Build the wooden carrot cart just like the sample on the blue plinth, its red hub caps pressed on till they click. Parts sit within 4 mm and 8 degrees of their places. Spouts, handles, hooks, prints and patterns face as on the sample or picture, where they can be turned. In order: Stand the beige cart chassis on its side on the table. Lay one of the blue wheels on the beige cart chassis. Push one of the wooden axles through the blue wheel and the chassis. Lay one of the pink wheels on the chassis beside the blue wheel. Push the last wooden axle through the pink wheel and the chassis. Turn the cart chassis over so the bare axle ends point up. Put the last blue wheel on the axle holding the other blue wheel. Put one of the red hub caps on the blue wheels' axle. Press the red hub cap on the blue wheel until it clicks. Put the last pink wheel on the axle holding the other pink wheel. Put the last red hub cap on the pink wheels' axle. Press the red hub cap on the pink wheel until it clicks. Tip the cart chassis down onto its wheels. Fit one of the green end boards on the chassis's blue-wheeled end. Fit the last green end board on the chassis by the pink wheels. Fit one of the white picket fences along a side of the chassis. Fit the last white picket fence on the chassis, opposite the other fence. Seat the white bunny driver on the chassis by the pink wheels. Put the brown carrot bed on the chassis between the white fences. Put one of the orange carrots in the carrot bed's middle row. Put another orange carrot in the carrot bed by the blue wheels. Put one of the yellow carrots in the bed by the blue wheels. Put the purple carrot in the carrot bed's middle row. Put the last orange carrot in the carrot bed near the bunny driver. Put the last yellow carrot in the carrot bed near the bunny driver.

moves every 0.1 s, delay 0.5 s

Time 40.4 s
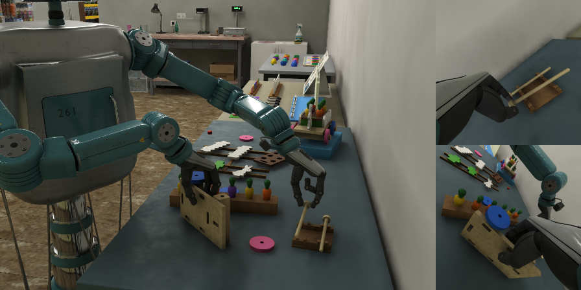C519 R489612487502600498582500558018t515530624i524563625m506563625e407569437 L557618499494598480406501534005t515467624i515438625m507457564e506570584

L488448500502515499500e508476501
L489447501501515498500
L487448501501516498500
L484452501502518498500
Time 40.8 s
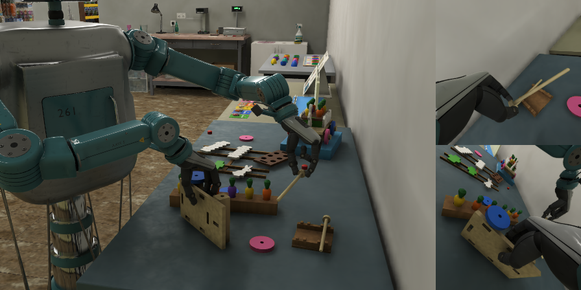C519 R489612487502600498582500558018t515530624i524563625m506563625e407569437 L551594500493598484416503554006t515467624i515438625m507456563e510559589

L482461500502521498500
L479474500502525497500
L478486501502527497500
L477494501502527497500
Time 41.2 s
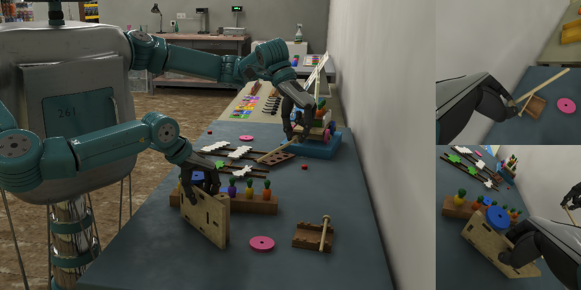C519 R489612487502600498582500558018t515530624i524563625m506563625e408569437 L547574500493599486428504569006t515467624i515438625m507456563e512552589

L477498501502527497500
L477500501502527496500
L477501502500527495500
L477501503498526494500
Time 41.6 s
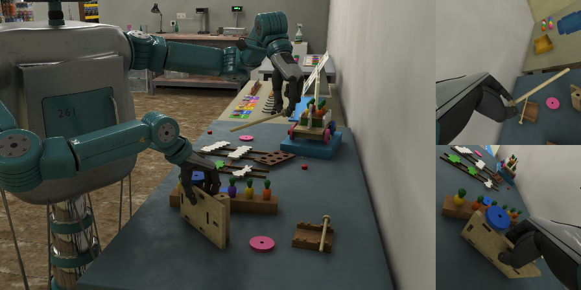C519 R489612487502600498582500558018t515530624i524563625m506563625e408569437 L538559500494600493458504591006t515467624i515438625m507456563e514546587

L477500503496525493500
L477500503493524491500
L478501503490522490500
L479500504487520489500
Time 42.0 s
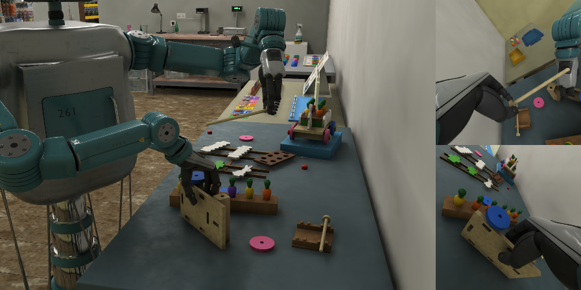C519 R489612487502600498582500558018t515530624i524563625m506563625e408569437 L529559501497600497492503600006t515467624i515438625m507456563e514546587

L480500505485519488500
L481501505483518488500e490503528
L482502504483518489500
L483502504483518489500
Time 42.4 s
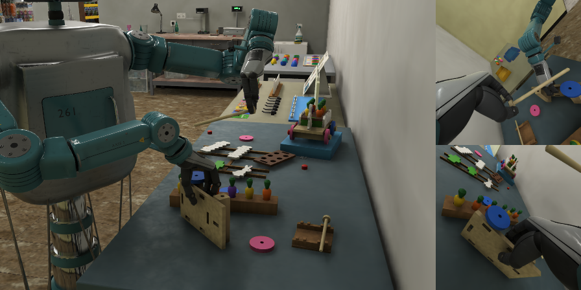C519 R489612487502600498582500558018t515530624i524563625m506563625e408569437 L519559502508599486532511594006t515467624i515438625m507456563e512549591

L483502504483517489500
L483502505482517488500
L483502505482518488500
L483503504483518488500
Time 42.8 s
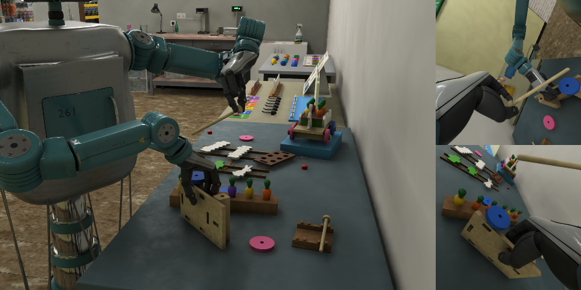C519 R489612487502600498582500558018t515530624i524563625m506563625e408569437 L511559503518590460559523578006t515467624i515438625m507456563e508551602

L483503503483518488500
L484503503483518488500
L484503503483518488500
L484503503483518488500
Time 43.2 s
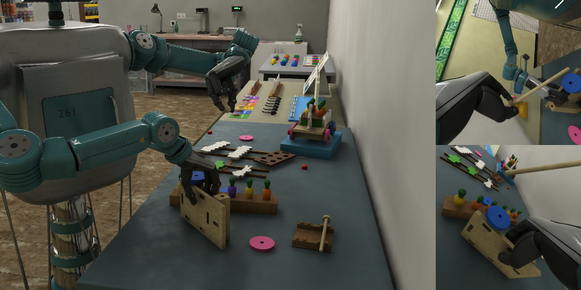C519 R489612487502600498582500558018t515530624i524563625m506563625e408569437 L503559503519573434580528553006t515467624i515438625m507456563e503553611

L484502503482517488500
L485502502482517488500e491524490
L486506502484516489500
L488511501488513491500
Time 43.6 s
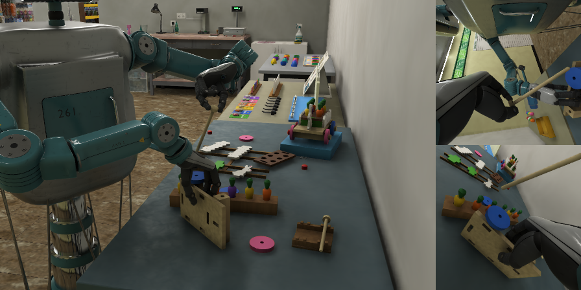C519 R489612487502600498582500558018t515530624i524563625m506563625e408569437 L497559504512554417593523528006t515467624i515438625m507456563e499558613

L492512500492509494500
L497509500
L500505500
L500502500
